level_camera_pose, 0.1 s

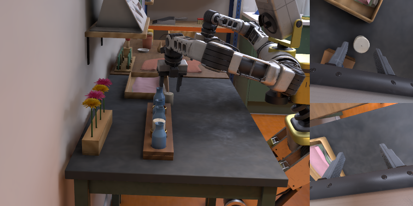R 239 440 1895, -17 98 1, 98 17 -2, 80. L 76 478 1530, -5 97 25, 98 0 19, 59. Base. Camera 1352, 1 33 94, 100 -3 0
R560610724483598501598517498080 L519620633495597525598500519059 B500500500

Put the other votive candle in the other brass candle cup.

L519621633
